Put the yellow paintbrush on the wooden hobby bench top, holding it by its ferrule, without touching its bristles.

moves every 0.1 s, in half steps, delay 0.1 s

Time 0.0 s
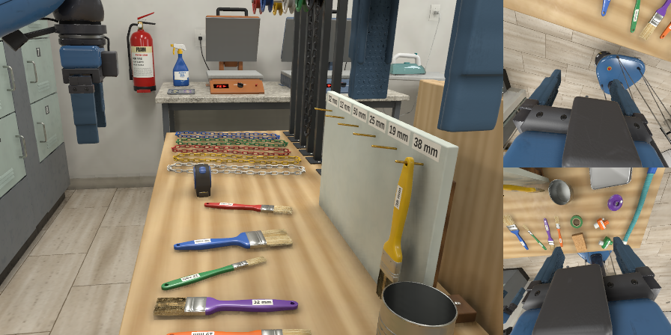C519 R526513315500600500523500403094e464477270 L439541405500600500523500403094e393505344

hold
B502502498
B507506492
B514512485
B520518478
B525523473
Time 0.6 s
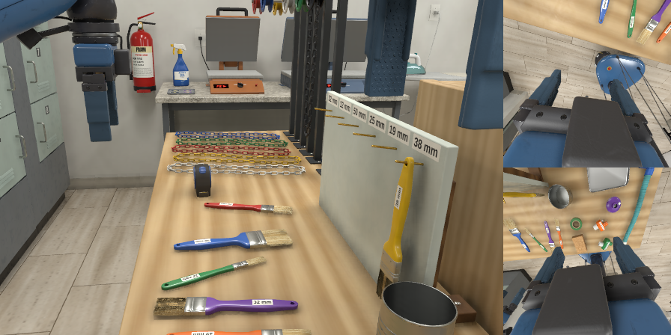C519 R529512314500600500519500402094e466477271 L446540407501600500520500402094e397505347

B529525469
B531526467
B531526467
B529525469
B525522472
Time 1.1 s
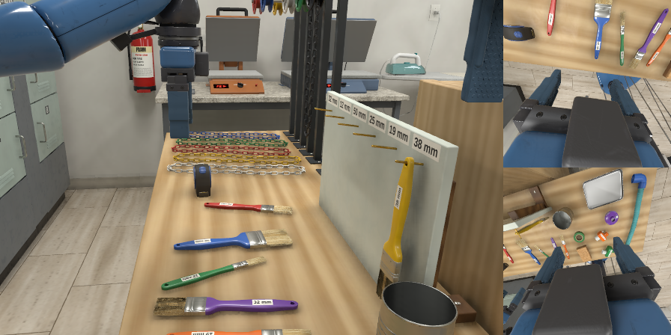C519 R547513313500600500507500400094e478477277 L475541416500600500508500400094e418505361

R497498497 B520518477
B515513484
B508507492
hold
hold
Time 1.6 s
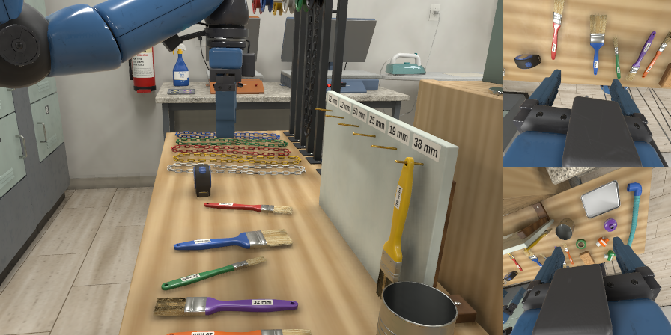C519 R556513312500600500501500400094e485477280 L491542419500600500501500400094e432505369

hold
hold
hold
hold
hold
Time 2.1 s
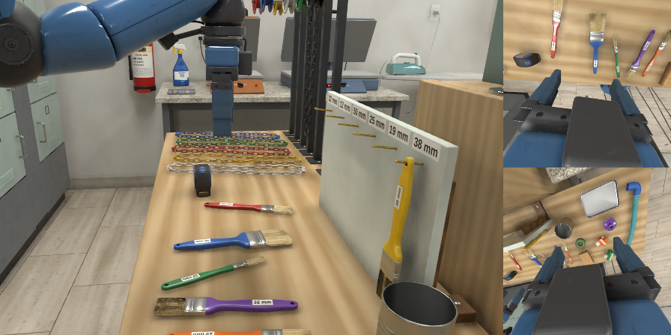C519 R555513311500600500501500400094e485477280 L490541418500600500501500400094e432505368

hold
hold
hold
L514508480500498490500
L533520460502498481495
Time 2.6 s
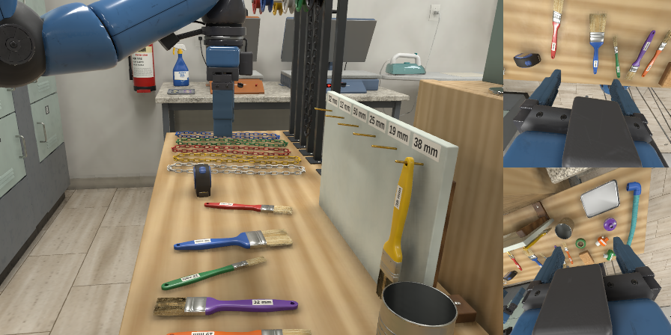C519 R555513311500600500501500400094e485477280 L490541418501600500502500400094e432505369

L543526448502498476500
L547528440501496470491
L551530436502496466500
L552530434504496464486
L552530434502496463500
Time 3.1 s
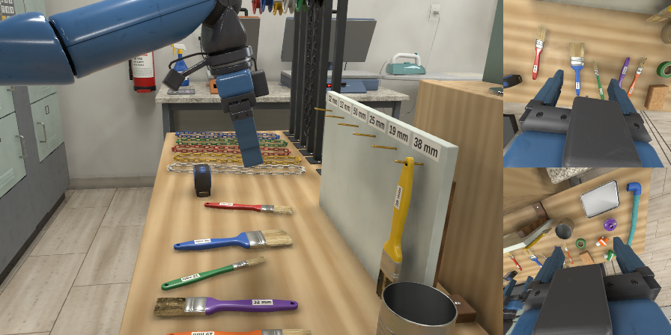C519 R555513311500600500501500400094e485477280 L503549402527596503505502400080e421506360

L554530435502496463496
L554530435502496463500
L552530437502496463495
L552528437504498464500
L551526436504498464496
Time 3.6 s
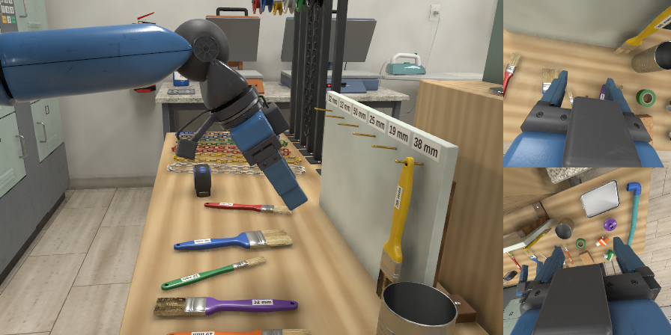C519 R555513311500600500501500400094e485477280 L518557384557582507510502400071e409505356

L549524437501496464500
L545524439502496466495
L540520445503498468500
L534516453501498470500
L526514462502498476500
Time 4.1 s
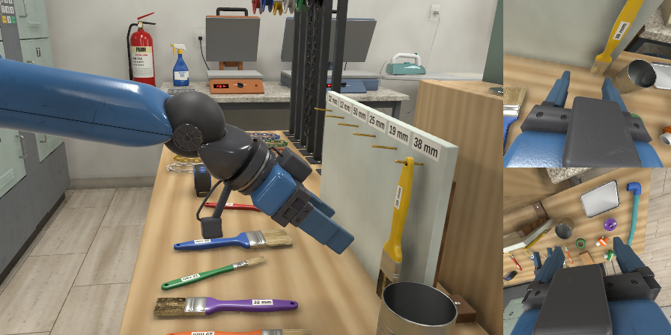C519 R555513311500600500501500400094e485477280 L530564369579560512514501401062e407505361

L521510468501500480500
L520510475
L518510481499500494500
L512506489
hold
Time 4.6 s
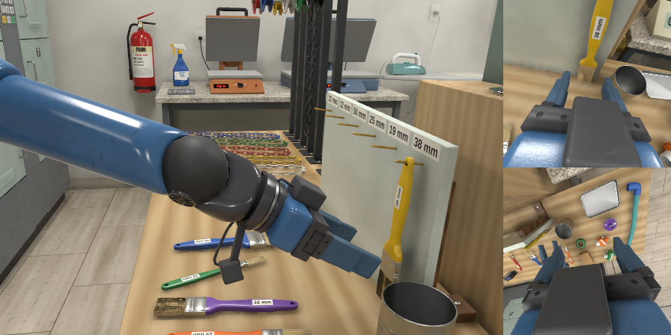C519 R555513311500600500501500400094e485477280 L536567362586549513515500401062e412506362

hold
L499498502
hold
L502500501500500500496
L517508504
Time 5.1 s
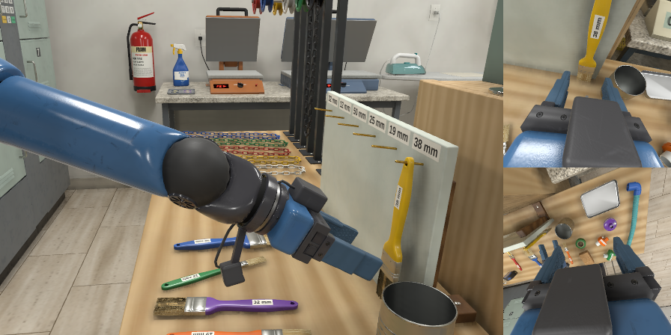C519 R555513311500600500501500400094e485477280 L536567361586550513515500401062e413506362

L532516508500500503490
L538520508
L533520507500500500494
L525514505
L513508503
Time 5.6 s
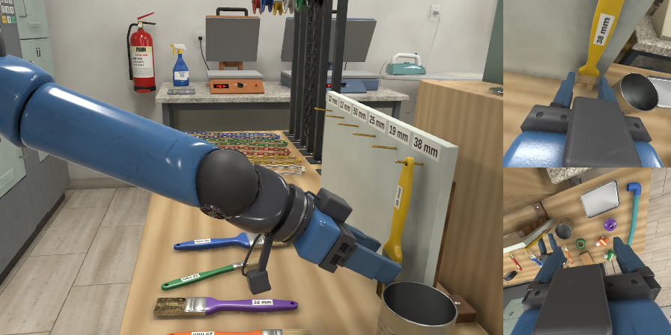C519 R555513311500600500501500400094e485477280 L545572363586550513515500401046e422506361

L504502501
hold
hold
L501500498500500500478
hold
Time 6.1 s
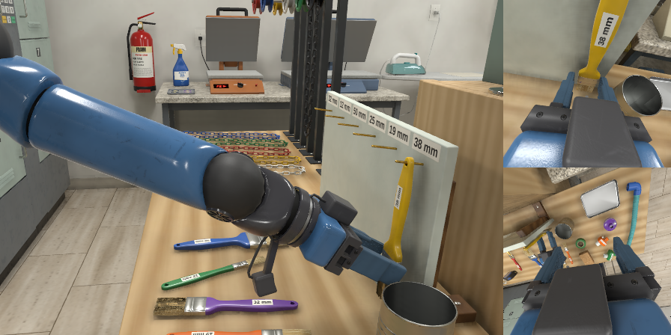C519 R555513311500600500501500400094e485477280 L546572364586550513515500401046e424506361

hold
hold
hold
hold
L496498499
L488494498
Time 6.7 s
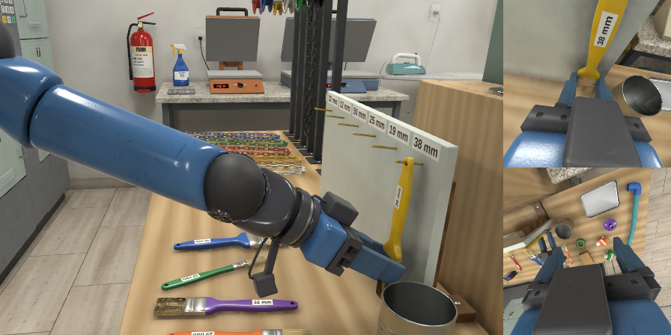C519 R555513311500600500501500400094e485477280 L546572364586550513515500401037e425506361

L481494498
L471496497
L467494496
L467494496
L478496498
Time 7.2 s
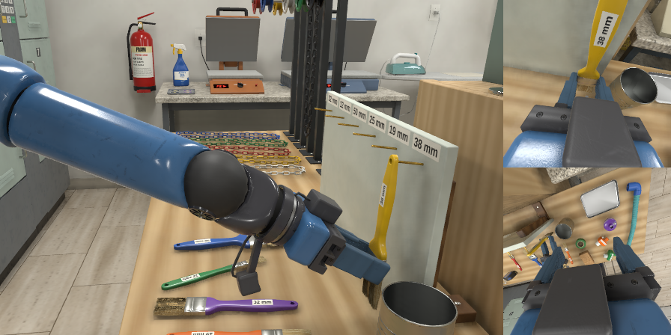C519 R555513311500600500501500400094e485477280 L540571363585550513515500401037e418506361

L491498498
hold
hold
hold
L483496517499500507500
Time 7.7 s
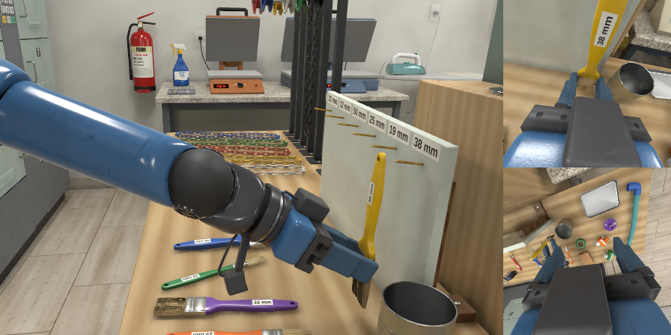C519 R555513311500600500501500400094e485477280 L537571362586550513515500401037e415506362

L466494532497500516500
L456494541498500522500
L447494552497500529500
L443494557496500533500
L443496557495500535500
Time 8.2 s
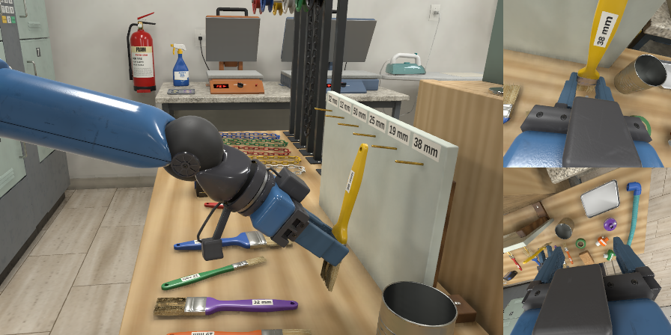C519 R555513311500600500501500400094e485477280 L528570371576564511515500401037e408505360

L444500558495500537500
L449502559495500537500
L452502559495498537500
L450502560497498539500
L455504561497500539500
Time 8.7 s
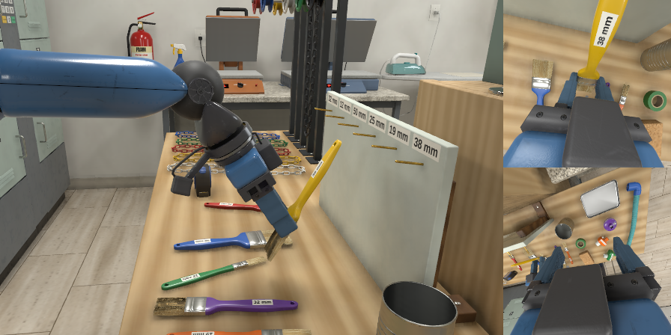C519 R555513311500600500501500400094e485477280 L513569387551586507514499401037e409505356

L456508560497500539500
L457510558497498539500
L457510558497498539500
L457512558495500540500
L458514557495500540500
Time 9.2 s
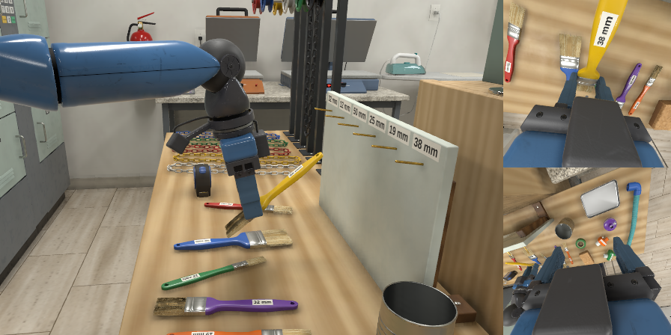C519 R555513311500600500501500400094e485477280 L501571402518598502514500401037e422506360

L458518557497498539500
L460520555497498539500
L461522551497500539500
L462526549496500536500
L466530544498500534500
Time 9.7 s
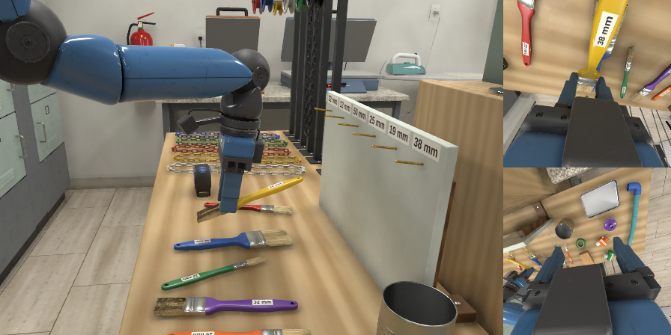C519 R555513311500600500501500400094e485477280 L489577417482598497514499401037e437504372

L471530535497500532500
L476528526498500527500
L481526520498500522500
L486526514499500514500
L490526510
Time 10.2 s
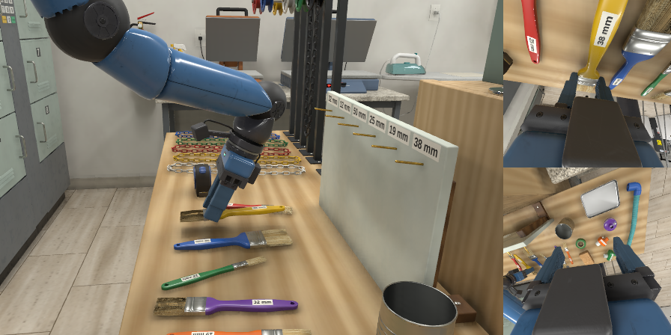C519 R555513311500600500501500400094e485477280 L482585426456589493514499401037e452498384

L493524505
L499516502
hold
hold
L500500500
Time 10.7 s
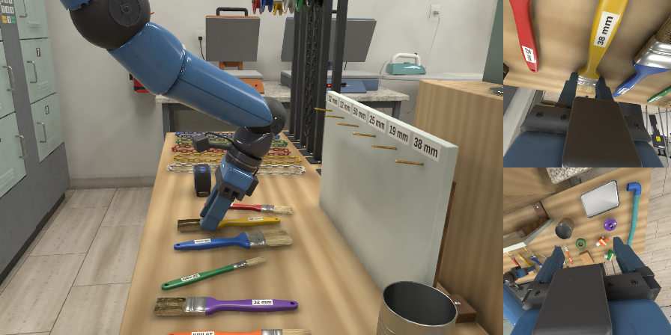C519 R555513311500600500501500400094e485477280 L480590427453588493515500401037e456496388

hold
hold
L500500500500500500513
hold
hold
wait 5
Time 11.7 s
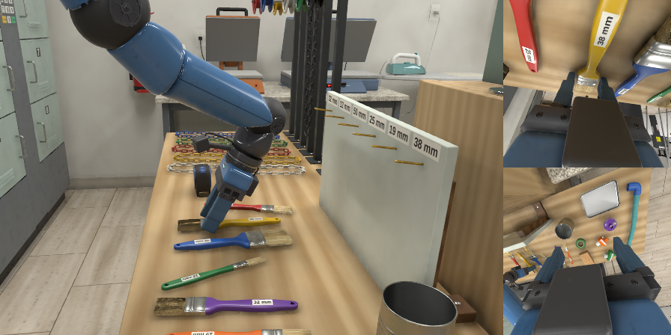C519 R555513311500600500501500400094e485477280 L480591427453588493514500401050e456496388

L500498500500500500506
hold
L498500499
hold
L500492500
L500480500
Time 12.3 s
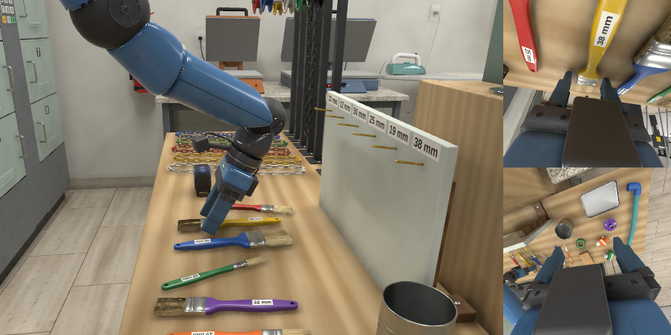C519 R555513311500600500501500400094e485477280 L480590427453588493514500401056e456496388

L498462499
L498440499
L498424499
L498418499
L498428499
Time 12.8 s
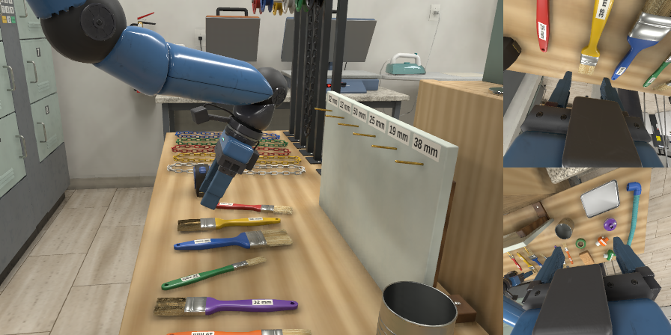C519 R555513311500600500501500400094e485477280 L480575427454589493514500401056e449500383

L499448502
L499470502
L500488500
hold
hold
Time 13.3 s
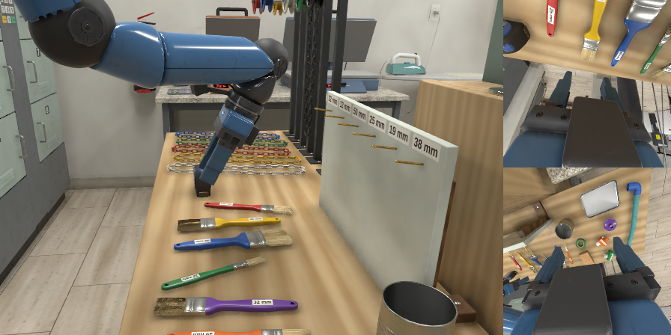C519 R555513311500600500501500400094e485477280 L480566427454588493514500401056e447501381

hold
hold
hold
hold
hold
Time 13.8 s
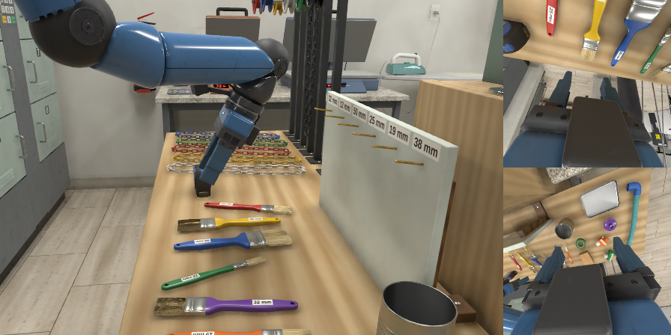C519 R555513311500600500501500400094e485477280 L480566427453588493514500401056e447501381

hold
hold
hold
hold
hold
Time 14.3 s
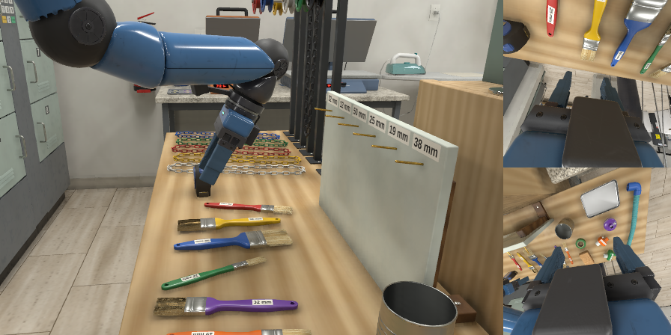C519 R555513311500600500501500400094e485477280 L480566427453588493514500401056e447501381

done
